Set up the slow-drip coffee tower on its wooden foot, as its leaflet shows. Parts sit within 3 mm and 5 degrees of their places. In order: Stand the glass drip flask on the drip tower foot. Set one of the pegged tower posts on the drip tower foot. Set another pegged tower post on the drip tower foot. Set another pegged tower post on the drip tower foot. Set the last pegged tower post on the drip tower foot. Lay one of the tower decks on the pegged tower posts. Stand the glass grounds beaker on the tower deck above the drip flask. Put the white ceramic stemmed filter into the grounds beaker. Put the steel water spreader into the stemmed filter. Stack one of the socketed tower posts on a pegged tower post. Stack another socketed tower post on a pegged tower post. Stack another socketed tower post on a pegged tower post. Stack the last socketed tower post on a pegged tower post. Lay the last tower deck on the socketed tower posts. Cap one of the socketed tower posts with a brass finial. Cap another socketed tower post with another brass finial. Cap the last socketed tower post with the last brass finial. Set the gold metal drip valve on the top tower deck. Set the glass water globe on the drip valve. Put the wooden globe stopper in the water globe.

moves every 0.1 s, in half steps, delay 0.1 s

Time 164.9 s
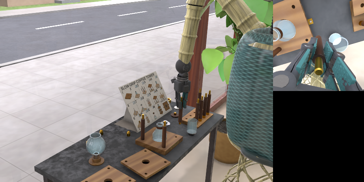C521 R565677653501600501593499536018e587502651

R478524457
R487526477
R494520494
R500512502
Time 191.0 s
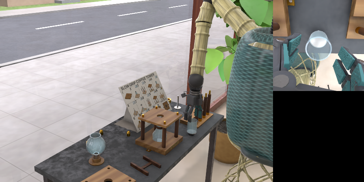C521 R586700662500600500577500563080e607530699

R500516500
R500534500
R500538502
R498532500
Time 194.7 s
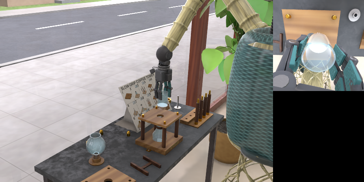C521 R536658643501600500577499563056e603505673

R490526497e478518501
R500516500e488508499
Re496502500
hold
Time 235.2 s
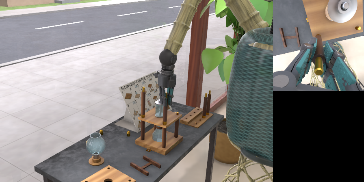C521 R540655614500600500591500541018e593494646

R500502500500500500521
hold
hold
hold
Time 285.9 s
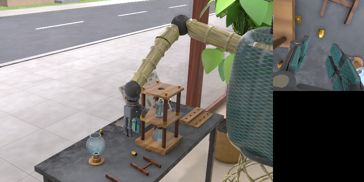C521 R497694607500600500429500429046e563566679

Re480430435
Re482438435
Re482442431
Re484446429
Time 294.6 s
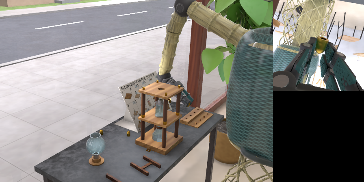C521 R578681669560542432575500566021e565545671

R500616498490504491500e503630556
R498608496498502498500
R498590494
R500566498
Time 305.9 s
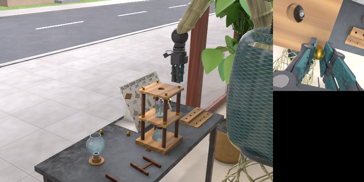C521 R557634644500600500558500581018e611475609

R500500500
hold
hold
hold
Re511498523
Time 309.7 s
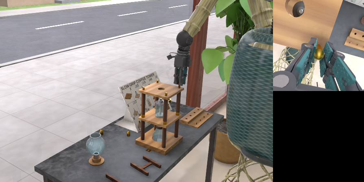C521 R560637642495600504558500582018e633484662

R500516496e480502495
R500516498e480502493
R498516500e482500495
Re490502499
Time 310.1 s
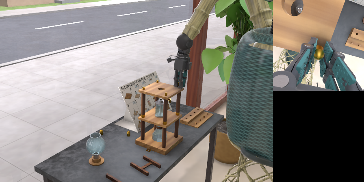C521 R560641642495600504558500582018e629485662

hold
hold
hold
R500504500500500500521
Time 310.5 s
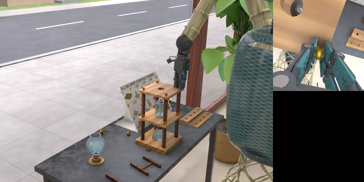C521 R560642642495600503558500582018e628485662

hold
hold
R500500500
hold
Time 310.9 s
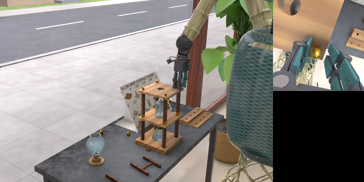C521 R560642642495600503558500582039e628486662

hold
R500486500
R498460500
R498444500
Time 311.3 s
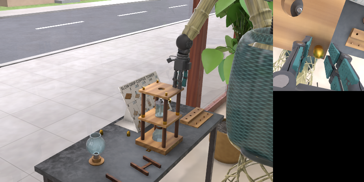C521 R560640642495600503558500582039e629485662

R496444500
R478460503500506500500
R453480509498516500500e484504503
R437496512498526498503e458510500
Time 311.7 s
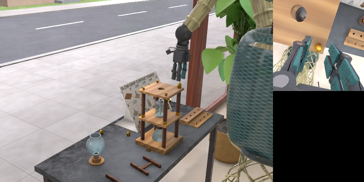C521 R557629643495600503561501579039e638483663

R433504514498530498500e445510489
R425508514498536500500e433510484
R411512517498542500500e419514481
R401518520498548500500e409522479
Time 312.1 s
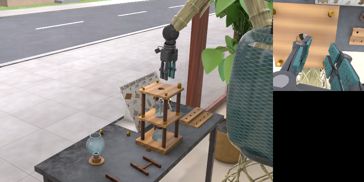C521 R541630646497600502579501561039e626486661

R395522522498550500500e407528477
R395522522498550500500e409532477
R397522522498550500500e413538479
R403532521500546500500e413542481
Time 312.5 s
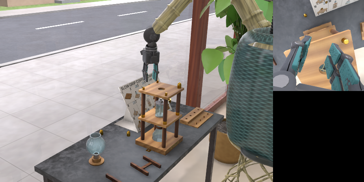C521 R518635651499600501596500527042e606492657

R411552519500542500500
R427574514500534502500
R445590511500526502500
R459598510500520502500e428568502
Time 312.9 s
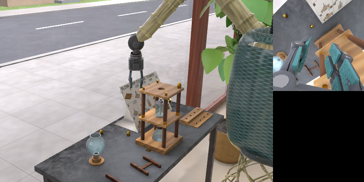C521 R499648655500600500600500498042e586503653

R469602508500512502500
R478606507
R486608503
R492608500e450574507
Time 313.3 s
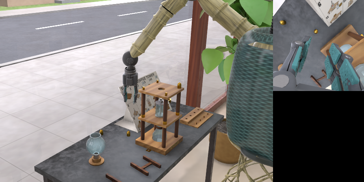C521 R493671656501600500600499490042e571519654

R494608502
R496610504
R496610502
R498602498e462578504
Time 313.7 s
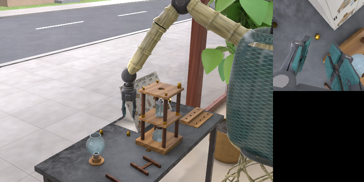C521 R491695657500600500600500490042e559536655

R498588500
R500566502
R502544500
R500524498
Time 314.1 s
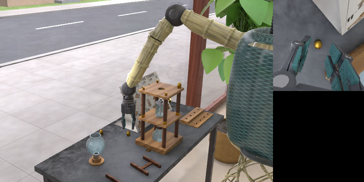C521 R490713657500600500600500490042e552551655

hold
hold
hold
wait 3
R502498500
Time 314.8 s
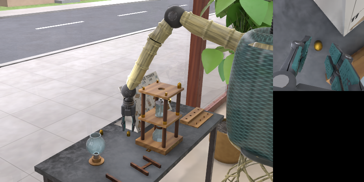C521 R490715657500600500600500491042e551554655

hold
hold
hold
R498516498
R498532496
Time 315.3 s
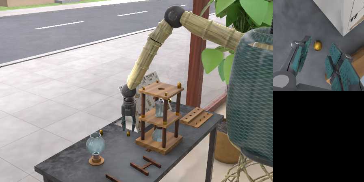C521 R490715657500600500600500491042e551554655

R500540498
R500536500
R500524500
R500514498
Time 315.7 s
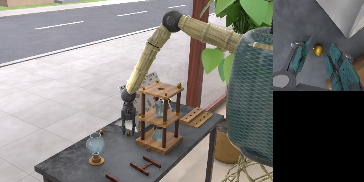C521 R490723657500600500600500491042e549560654

R500506498
hold
hold
R500498500500500500460
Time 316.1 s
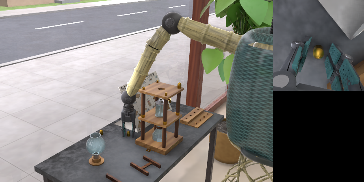C521 R490725656500600500600500491042e548562654

R500498500500500500460
R500500500500500500461
hold
R500496500
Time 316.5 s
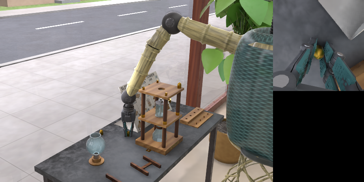C521 R490725656500600500600500491018e548562654

R500474498
R498446496e516458505
R494418492500498500500
R493404488500496498500
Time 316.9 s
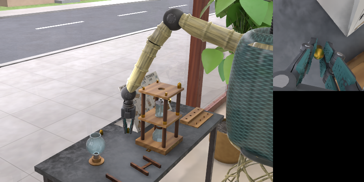C521 R490717656499600500600501491018e550557654

R493400484500494498500
R491400479498492500500
R493398482498490500500e536430500
R495398482500490498500e538432500
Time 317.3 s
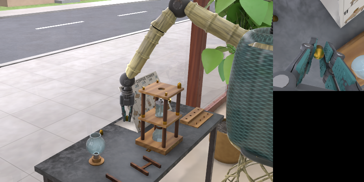C521 R488694652499600500600501496018e556540652

R497400482500490500500
R499404480500490500500
R501406478500490498500
R505408476500490498500e542444496
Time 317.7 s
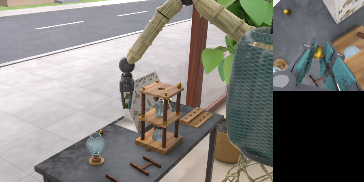C521 R488672648499600500600501504018e565525651

R511410477498488500500e548444501
R517408477498484500500e552442499
R527408478500482500500e556442501
R531408478500482500500e560444503
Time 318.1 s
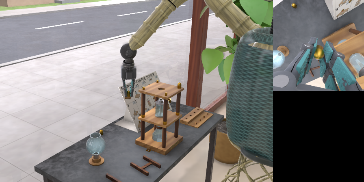C521 R491652643499600500599501515018e575511649

R533414484500482498500e560450505
R537428486498480498500
R547446489498478498500
R555464487500476500500
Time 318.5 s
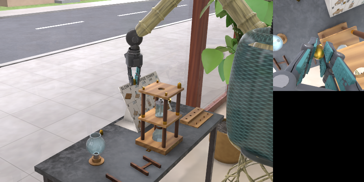C521 R499635639500600500596500529018e589500650

R549482489500480500500
R539498492500488498500
R520512497
R506520500e495508510
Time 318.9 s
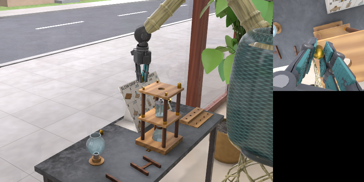C521 R509632637500600500591500541018e598494652

R502514500e495508510
Re498502504
hold
hold
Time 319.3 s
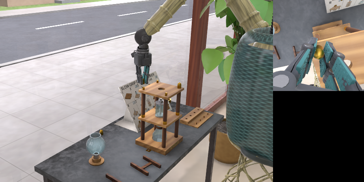C521 R510634637500600500591500541018e597495653

R505504488
R509510478
R507512482
R502516492
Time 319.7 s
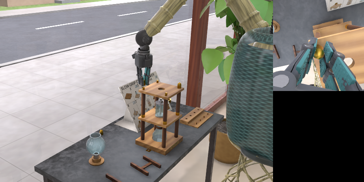C521 R511636634500600500591500541018e596495652

R500520498
R500522500
R500520500
R500518498
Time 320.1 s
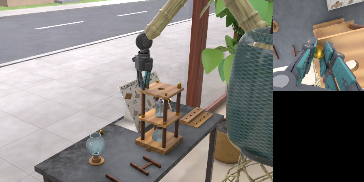C521 R511640634500600500591500541018e594496651

R502510498
R500504500
hold
hold
